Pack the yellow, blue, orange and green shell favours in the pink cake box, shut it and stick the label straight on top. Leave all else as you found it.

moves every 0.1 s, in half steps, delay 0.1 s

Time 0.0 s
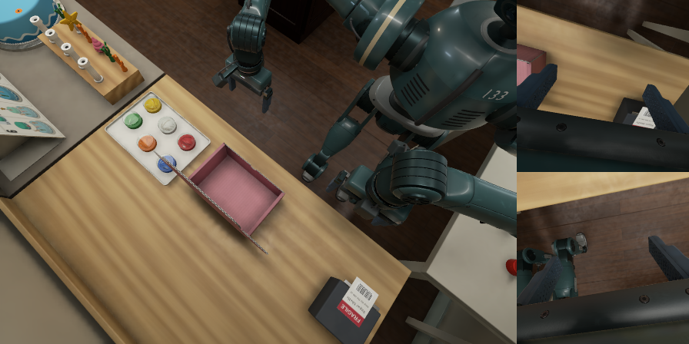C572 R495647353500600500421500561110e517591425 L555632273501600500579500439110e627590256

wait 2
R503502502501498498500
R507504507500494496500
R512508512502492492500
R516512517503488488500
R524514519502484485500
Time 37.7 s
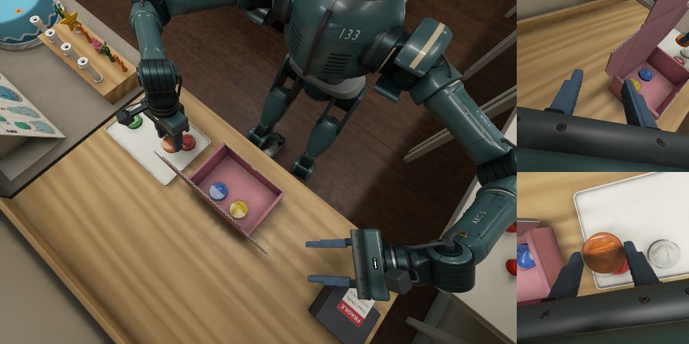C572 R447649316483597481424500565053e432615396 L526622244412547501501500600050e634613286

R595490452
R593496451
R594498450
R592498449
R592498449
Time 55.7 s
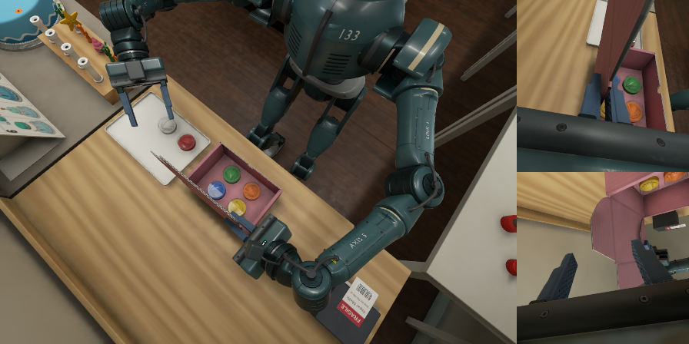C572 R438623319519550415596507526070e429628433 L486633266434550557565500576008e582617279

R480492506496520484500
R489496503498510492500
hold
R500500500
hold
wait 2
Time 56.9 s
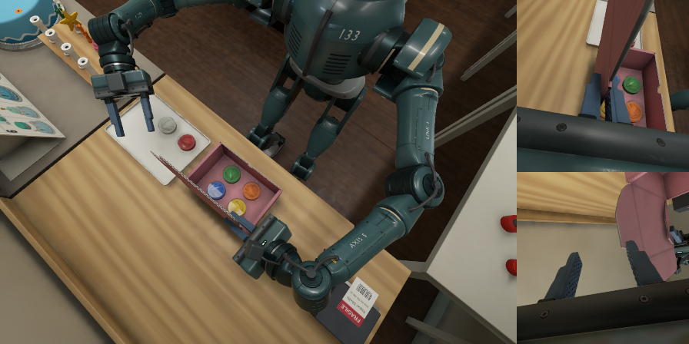C572 R428628308520546414597501523054e429632424 L486633266434550557565500576008e582617279

R479526426499492502500
R499518441500494500500
R515508456
R529504483
R537502509499500502500
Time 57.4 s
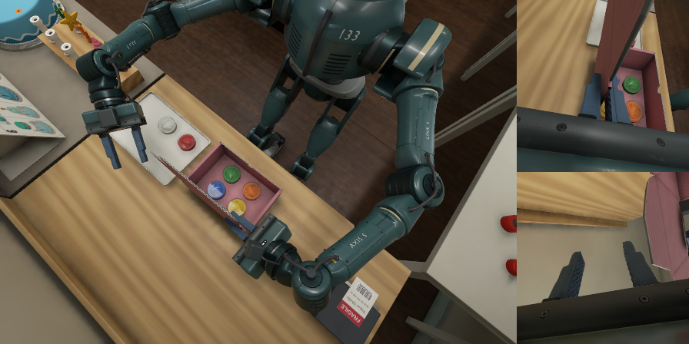C572 R429632294524546415596501528050e431634410 L486633266434550557565500576008e582617279

R543500526499498502500
R547500531500496500500
R553502525501490498500
R553502513503484499500
R550502502503478502500
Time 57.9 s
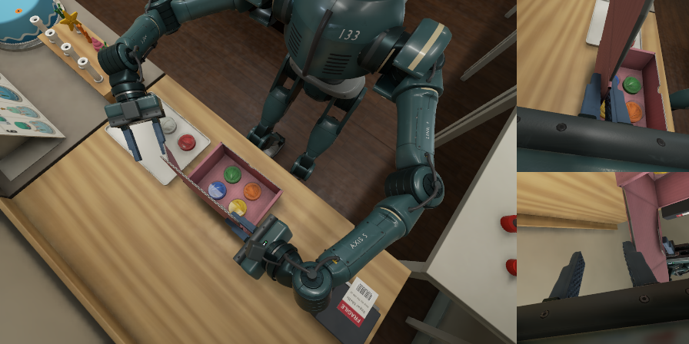C572 R441633301529546416594501533050e430635416 L487633266434550557566501575008e582617279

R546502493503474502500
R544502482502466501500
R539504475502460501500
R539506467503460502500
R540506466502462504500
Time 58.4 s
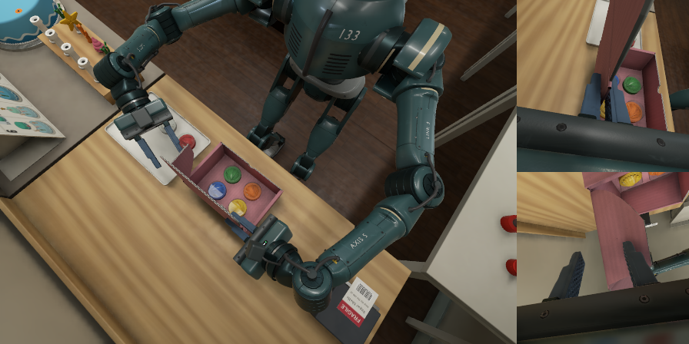C572 R452633296552549430580501561050e433635403 L487633266434550557565500576008e582617279

R544504466499466506500 L500500504495500504500
R549504469493470507500 L504500509491500506500
R550502476486478512500 L508502514486500512500
R546504486481488516500 L513502517481500516500e555506494
R536508503475496522500 L517506522473500521500
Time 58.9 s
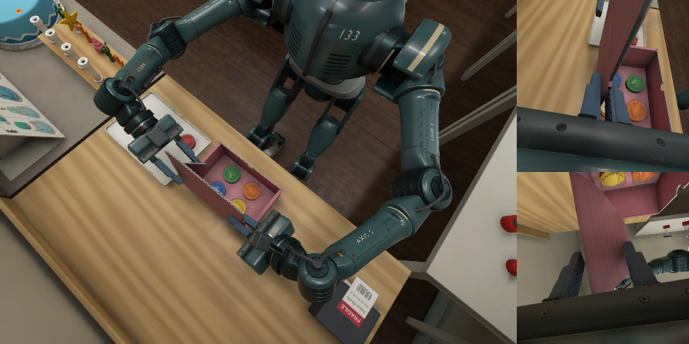C572 R464634290563549440562514577050e437636392 L488633268430550551565513575008e590618278

R527512517470500526500 L519508526468500525500
R521516522466500526500 L521512527467500527500
R520518524464500528500 L521516527466502529500
R518522525463500529500 L519518526464502528500
R515522525463500529500 L520522524464502528500
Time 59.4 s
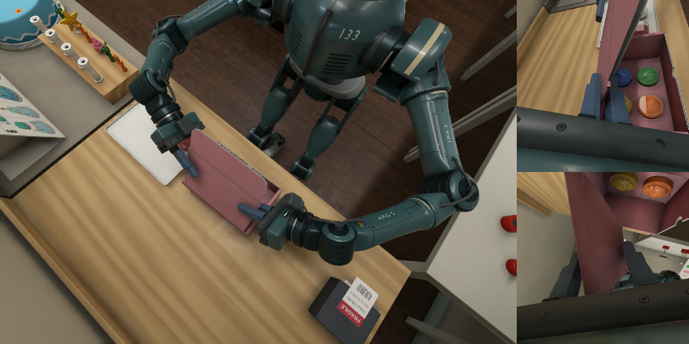C572 R470639295551543426554552567050e435643406 L494636275418544536556551565008e609624279

R504524528467500527500 L519524523466502529500
R495524532468500525500 L516526519467502527500
R483524536472500523500 L513524517472500523500
R474520538477500519500 L509520512478500517500
R465516537483500513500 L506516509483502513500
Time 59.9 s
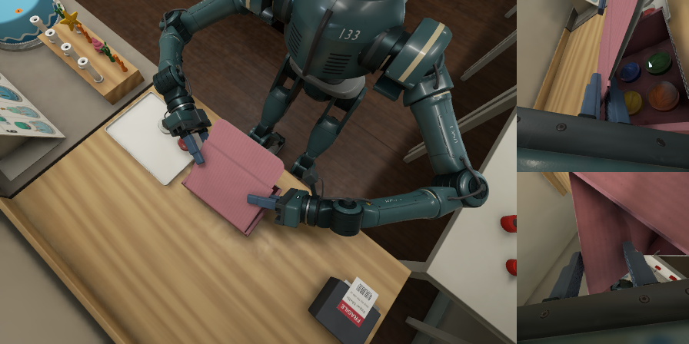C572 R468645305543531415539579548050e436649423 L497642280409533525541578547008e620631283

R461510537489502507500 L506512506488502509500
R458496531501506498500e494478541 L503508502494500506500
R459480522514512488500
R469472509526518476500
R482470498535524470500
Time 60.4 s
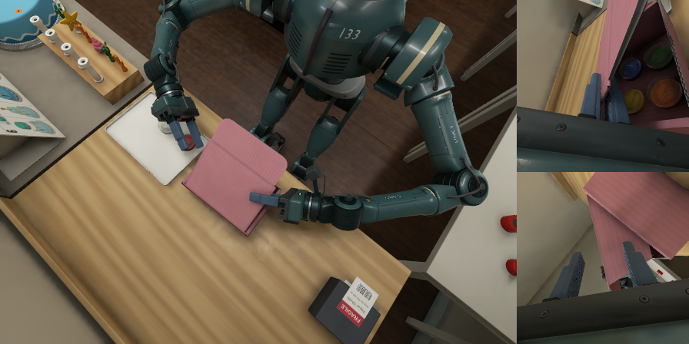C572 R458642312537534413547574549050e434643431 L498643280408530523538583542008e622633284

R491470492539526467500
R491468492537528466500
R493468493537528466500
R493470496537526466500
R493470496537526466500
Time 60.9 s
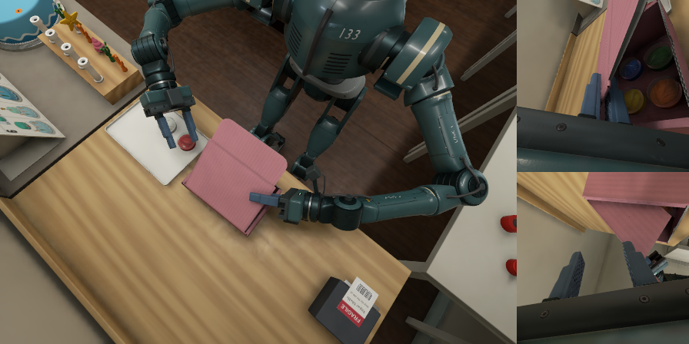C572 R455634310530552420577537553050e430635422 L498643280408530523538583542008e622633284

R496468495536528468500
R509468489533532469500
R527470486529534471500
R557474479519534481500
R582480473506532490500
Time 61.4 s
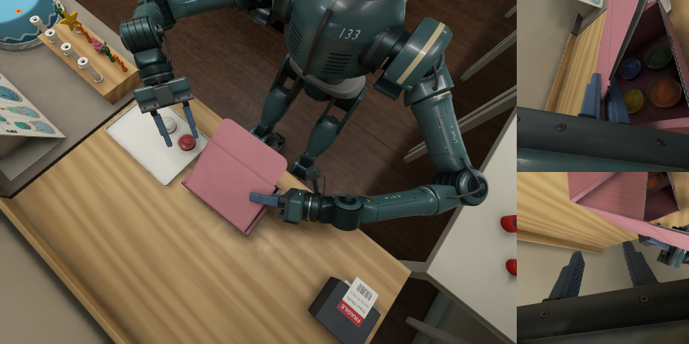C572 R461626307524566429594502533050e430627408 L498643280408530523538582542008e622633284

R595486471500532496500
R598488471499532497500
R596488469498530499500
R595488471497530498500
R591488474497530498500
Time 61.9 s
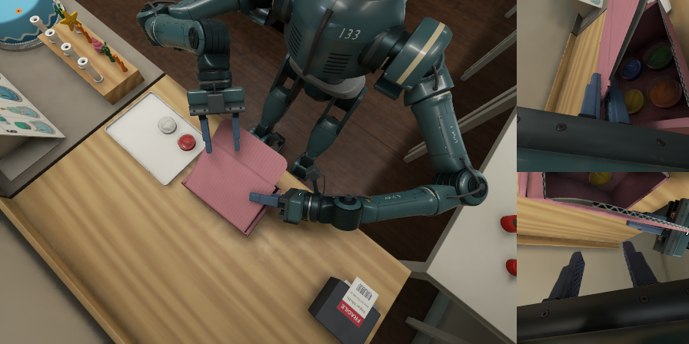C572 R487622299504565424600500505050e436621386 L498643280408530524538582542008e622633284

R585490477498528499500
R566492480498522499500
R546494486498514499500
R523498493
R507500497500502500500
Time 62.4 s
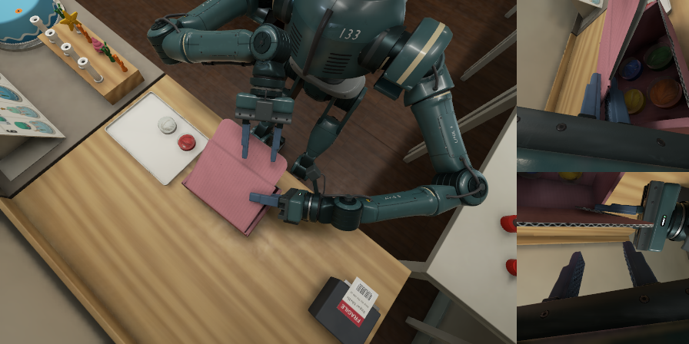C572 R502620295491564424599500488050e448616370 L498643280408530524538582542008e622633284

hold
hold
R507514511500498500492
R514528520500496500500
R513532522500496500492
R510530518500496500493
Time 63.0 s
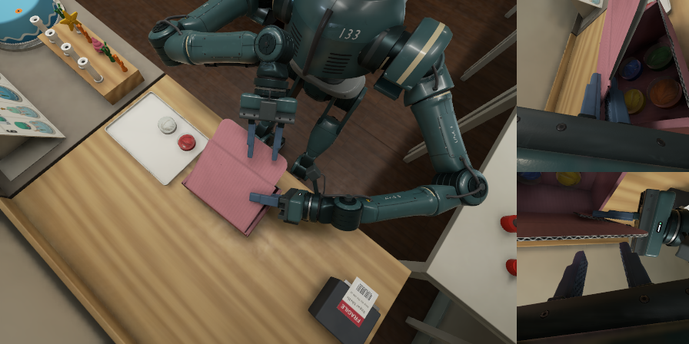C572 R504624297492564423599500489038e447619371 L498643280408530524538582542008e622633284

R511534516
R511538516
R511544513
R508548510
R501548503
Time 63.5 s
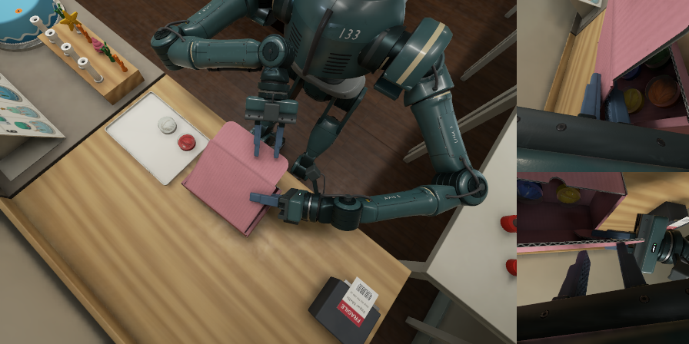C572 R507633301493563423600500491035e446624373 L498644280408531523538583542008e622633284

R496548495503500499500
R490546489
R488542486
R485538482 L500496500502500501500
R485534482
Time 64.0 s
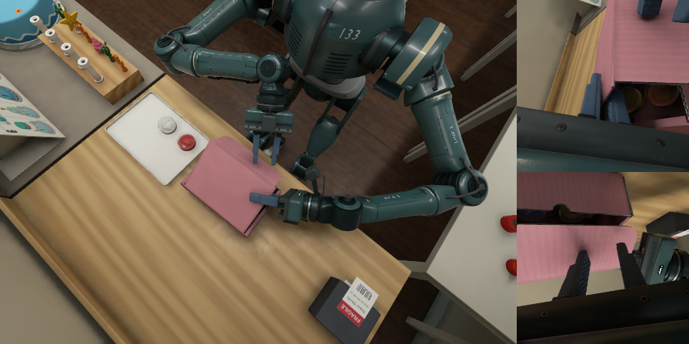C572 R505643299493563423600500491035e445630375 L498644280408531523538583541008e622633284

R485526482 L501496503502500501500
R488522486 L501496505501500503500
R493516493 L503500507500502504500
R498512499 L504504509496502507500
R501512503 L505510510492502509500
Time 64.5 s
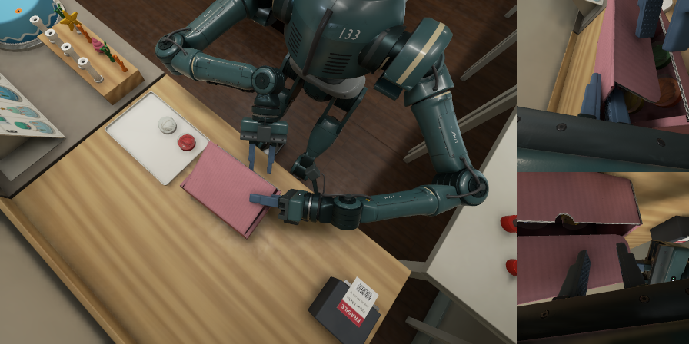C572 R503646297493564423600500491035e445632376 L498644280407530522537584540008e623633284

R505514508 L505514510487502511500
R506516509 L505520510483502513500
R508512510 L507522511482502515500
R514496516 L505520510
R516472519499498502500 L505514508496504502500
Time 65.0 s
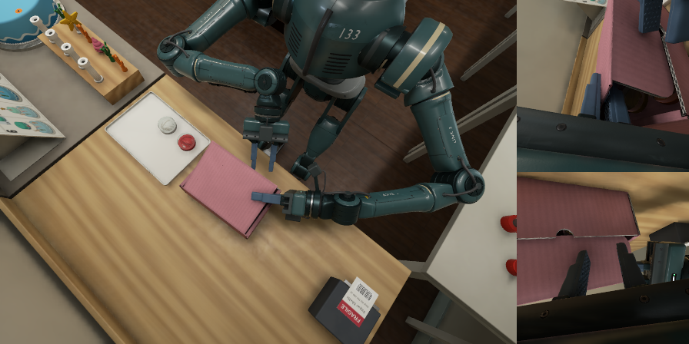C572 R505650299493565424600500491035e445634377 L499646281404522518526592528008e625638287

R516444517497488501500e493464496 L501506503
R505424508496476500500
R476434497496464500500
R447458491496454500500
R423484488494450499500
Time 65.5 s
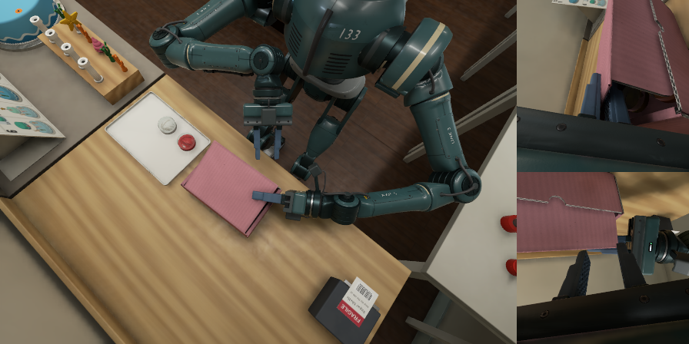C572 R504635302509562422599500511035e438626385 L500648282404521519526593527008e626640288

R413502489492448498500
R409510491491450499500
R409512491491450499500
R409512491491450499500
R411512492491450499500
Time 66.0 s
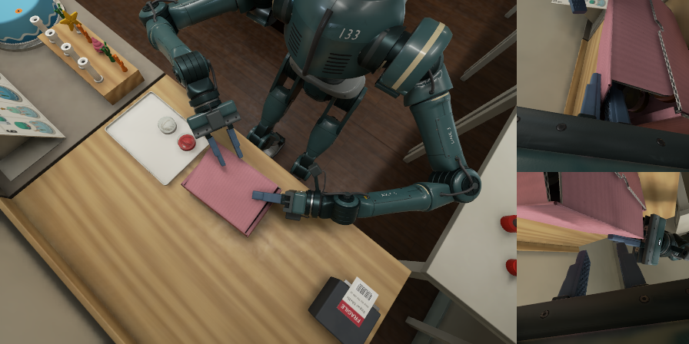C572 R480636299544557431584500554035e431630404 L500648282404521519526593527008e626640288

R428520496491456499500
R447532495494466499500
R469538497497480501500
R488536500
R497522501
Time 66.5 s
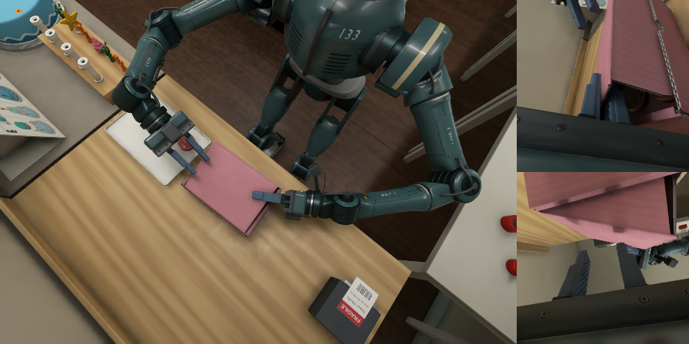C572 R466643298564553444564503576035e434635401 L500648282404521519526593527008e626640288

R500510500
hold
hold
L498494499500500500540
L498488496500500500540
L500480493500500500540
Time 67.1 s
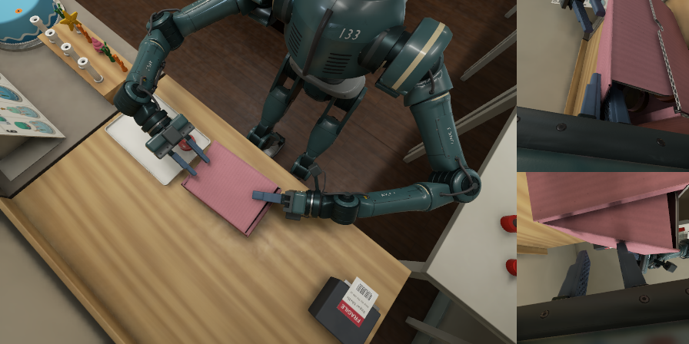C572 R465645298564553444565503576035e434636401 L499648282404521519526593527012e625639287

L505480491500500500539
L516478489
L528480489
L545480488
R500506500 L560482485e552476518
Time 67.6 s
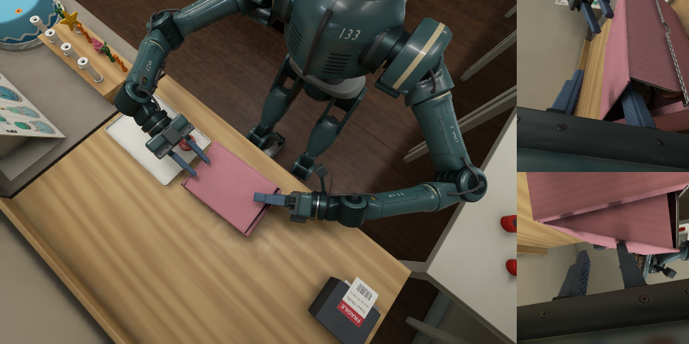C572 R465645298564552444565503576035e434636401 L504642280404521519526593526056e630636289

R504514505 L572486478501498498500
R508522510 L574490470500496496500
R508526510 L581504456501490491500
R506526509 L588512441502484489500
R505524508 L590518433503482488500
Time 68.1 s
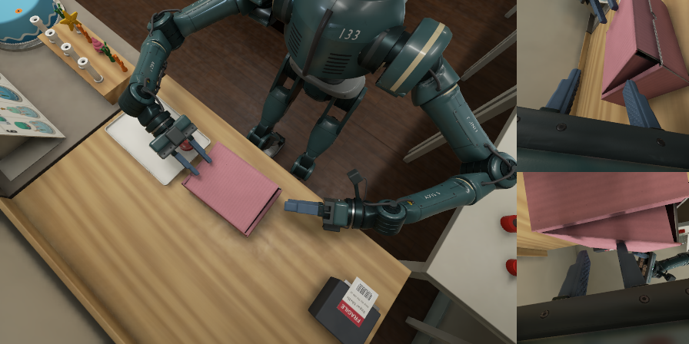C572 R467649299564553444565503576035e434638403 L524640271404525514528592528055e647627296

R504522505 L587520434501482487500
R503518502 L589520435502482485500
R502516501 L590520433502482485500
R500514500 L590520433501482487500
R500512500 L591520431501482487500
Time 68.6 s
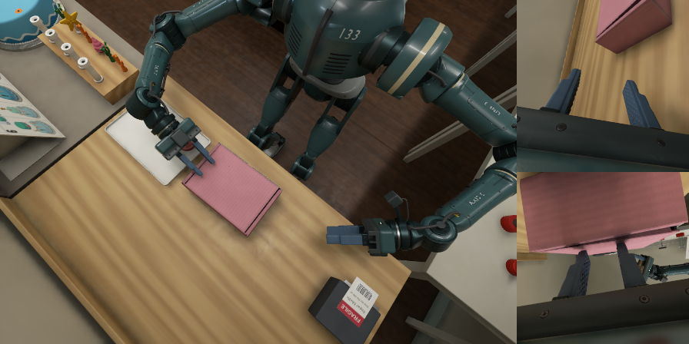C572 R467654300564553444565503576035e434640405 L548645254407537498534587535055e656616304

R500508500 L591520431502480485500
L592520434504480486500
R500504500500500500500 L588518437503482488500
L581518440501484487500
L564514452502486489500
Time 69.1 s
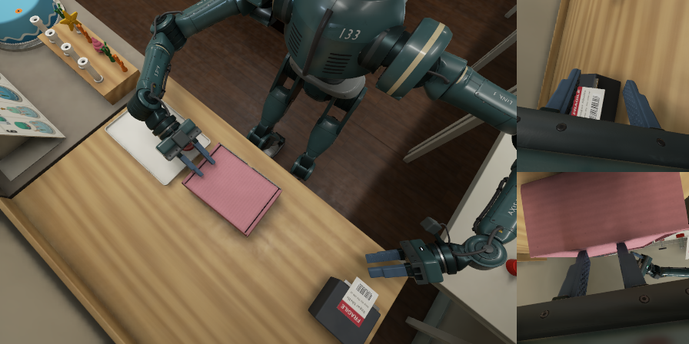C572 R468654300564552444565503576035e434640405 L573650236414548484538582543055e659610308

L545510469501490494500
L522504483500494496500
L506502494
hold
hold
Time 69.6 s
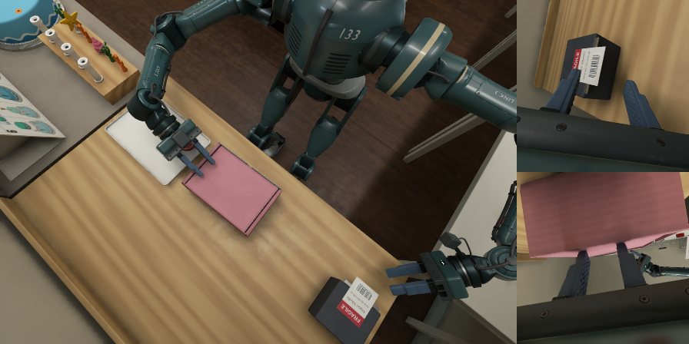C572 R468654300564552444565503576035e434640405 L581652231417552479539580546055e659609308

L488508493500502500492
L477516488
L467518485500502500492
L467514485500500500492
L468508487500500500492
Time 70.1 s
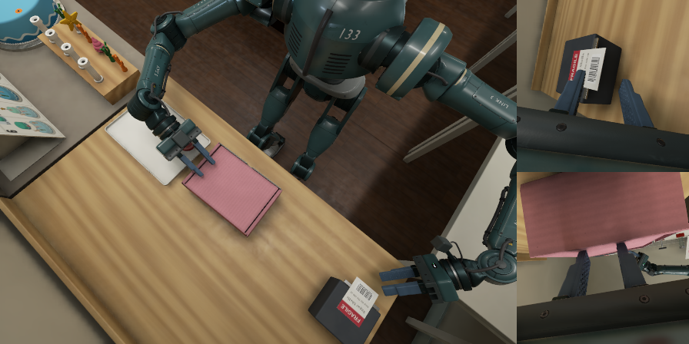C572 R468654300564552444565503576035e434640405 L576655228417552480539580546040e656616304

L469504490500500500495
L473502491
L477502491
L484502495
hold
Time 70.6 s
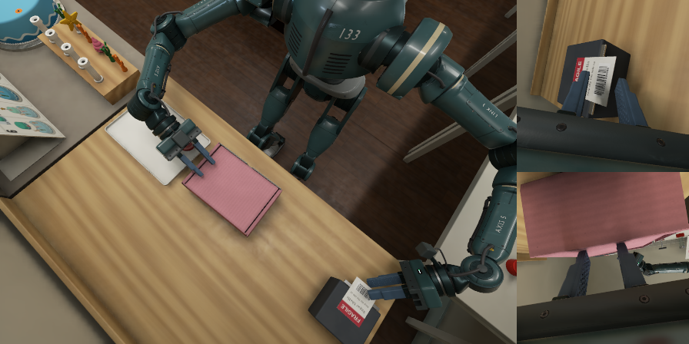C572 R468654300564552444565503576035e434640405 L569656226417552480539580546034e652622301

hold
hold
L500500500500500500466
hold
hold
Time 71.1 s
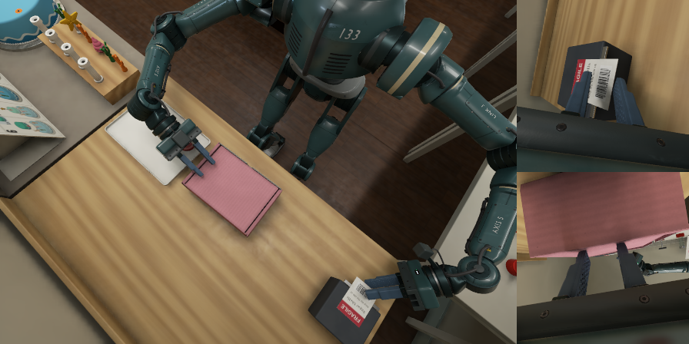C572 R468654300564552444565503576035e434640405 L569656226417553480540579546021e653621301

hold
hold
hold
L500512500
L504502505
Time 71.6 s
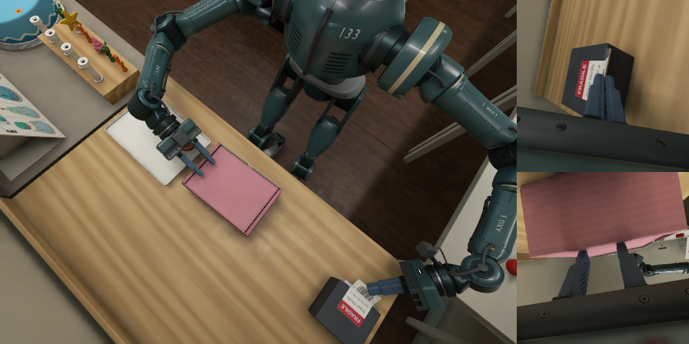C572 R468654301564552444565503576035e434640405 L569654226417551480539581545000e653621301

L508486510505500496500
L512464514509500494500
L515442514510500492500
L510438511513500489500
L496440518514500488500
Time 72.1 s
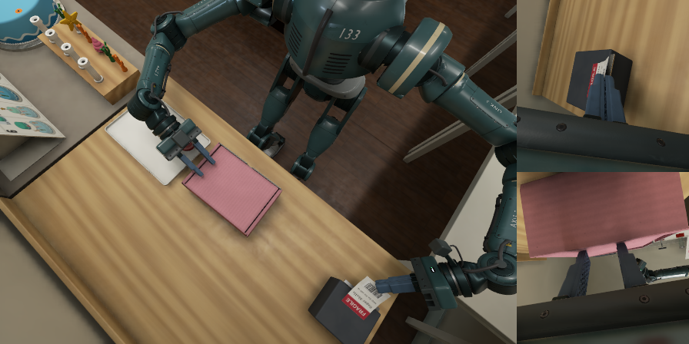C572 R468654300564552444565503576035e434640405 L571644229420558484543575551000e654618302

L473450533512500488500
L448464548506500494500
L425484557
L414496565499498502500
L410500567498498503500e490502489
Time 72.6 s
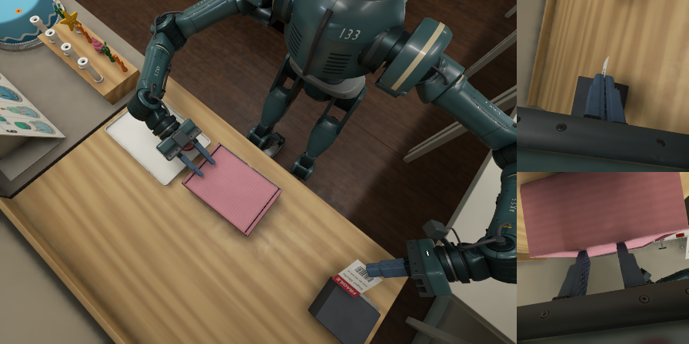C572 R468654300564552444565503576035e434640405 L557636241423562486547570555000e652619300

L412500568498498503500
L413500566498500503500
L412502568498500503500
L411500565498498503500
L413498566498498503500
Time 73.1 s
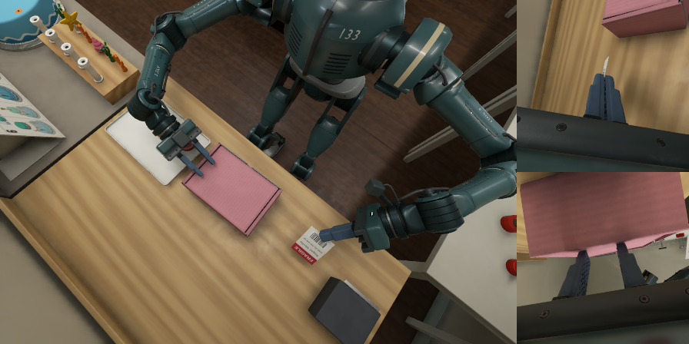C572 R468654300564552444565503576035e434640405 L533636259422560483544572553000e644623293

L412500568498498503500
L413500566498498503500
L411502565496498502500
L411500565
L413500566498500503500
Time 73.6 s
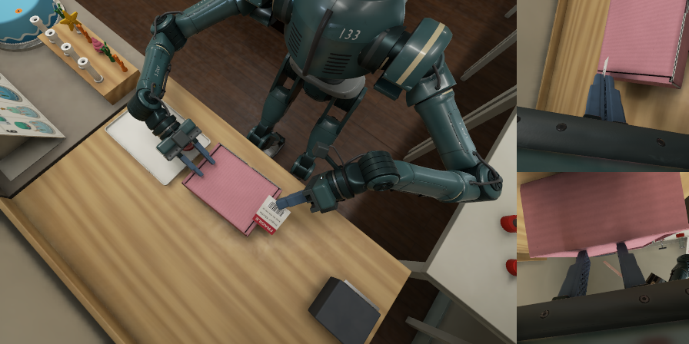C572 R468654300564552444565503576035e434640405 L509636277421558480542575552000e622631284

L415500566498498503500
L418500562
L427500554499498502500
L447500540499500502500
L469500523499500502500
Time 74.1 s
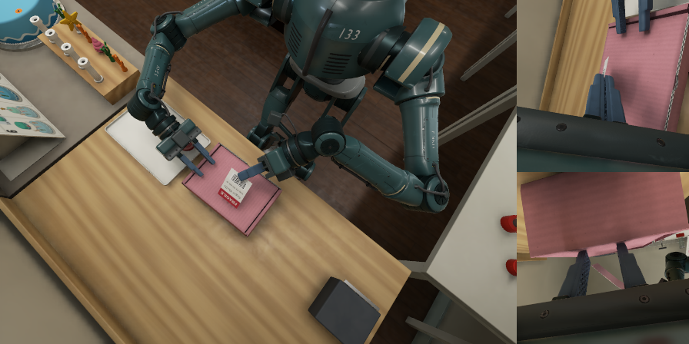C572 R467654300564552444565503576035e434640405 L489636292420556479540576551000e598636281

L488500509
hold
hold
hold
L499516497
L498530496
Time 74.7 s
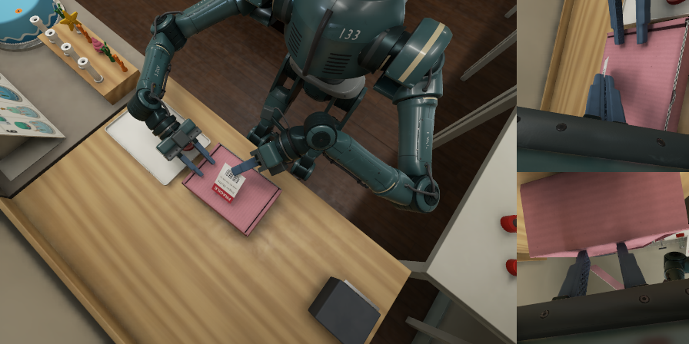C572 R468654300564552444565503576035e434640405 L488636293420556478539576551000e596636281

L498540496
L499540497
L502538501
L506532506
L508528510
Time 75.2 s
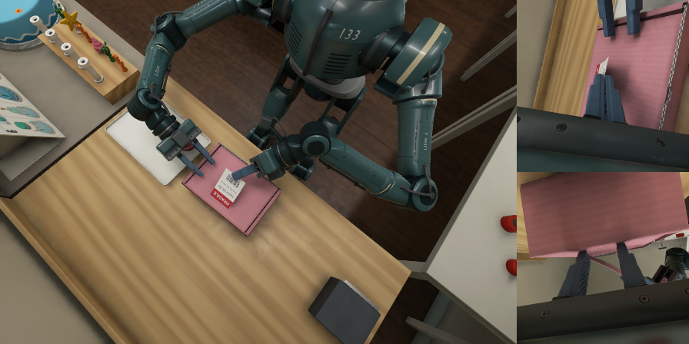C572 R468654300564552444565503576035e434640405 L488646293420556478539576551000e599642283

L507528511
L507526511e510506504
L506520509
L504510505
hold
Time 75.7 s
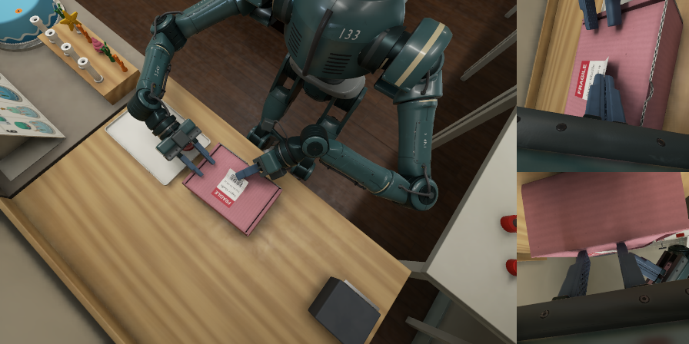C572 R468654300564552444565503576035e434640405 L489652295420556478539577551000e601644284

hold
L499498502500502500516
L499492502
L512484503
R500502500 L528478501
